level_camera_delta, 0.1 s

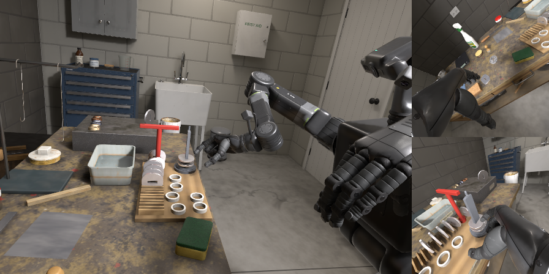R 29 333 788, -72 62 -30, -42 -5 91, 49, tips 15 3 125, 15 90 126, 7 44 74, -10 41 66, -22 39 59. L 232 173 301, 0 100 0, 99 0 16, 96, tips 15 12 123, 21 -106 124, 4 -106 125, -13 -107 122, -28 -104 102. Base. Camera 411, 4 32 95, 99 -12 0

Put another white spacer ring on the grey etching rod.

R499501446507474487501t500500500i500500500m500500500r500500499l500500500 L500500500 B500500500
